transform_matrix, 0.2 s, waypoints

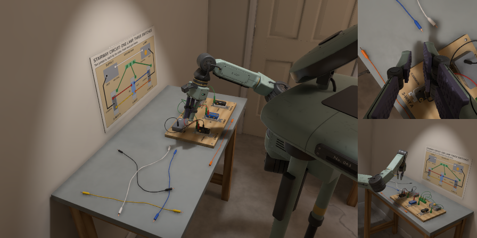R 649 80 172, 2 34 -94, 100 -3 1, 17. Base. Camera -180 715 823, 69 -48 -54, -58 -81 -2
matrix: 0.029 0.999 0.017 0.649 0.940 -0.033 0.339 0.080 0.339 0.006 -0.941 0.172; gripper: 0.017
base: 0.000 0.000 0.000

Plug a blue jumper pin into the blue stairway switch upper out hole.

matrix: -0.183 0.983 -0.031 0.653 0.956 0.186 0.227 0.110 0.229 0.012 -0.973 0.153
